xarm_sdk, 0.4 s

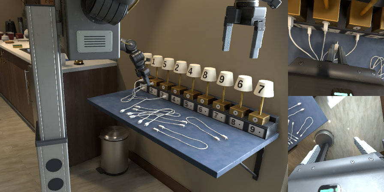R 417 -434 491, 0 0 -100, 0 -100 0, 110. L 523 526 110, 44 11 -89, 25 -97 0, 12. Base. Camera -111 -1039 604, 34 88 -33, 94 -35 3
right.set_servo_cartesian([417.2, -434.0, 491.4, -180.0, 0.0, 0.0])
right.set_gripper_position(850)
left.set_servo_cartesian([522.6, 525.6, 110.3, 179.8, -27.0, 14.4])
left.set_gripper_position(92)
base.move(0.0, 0.0, 0.0)

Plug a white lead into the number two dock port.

right.set_servo_cartesian([417.6, -433.9, 491.3, -180.0, 0.0, 0.0])
left.set_servo_cartesian([561.0, 542.1, 53.4, 179.8, -27.0, 19.9])
left.set_gripper_position(0)
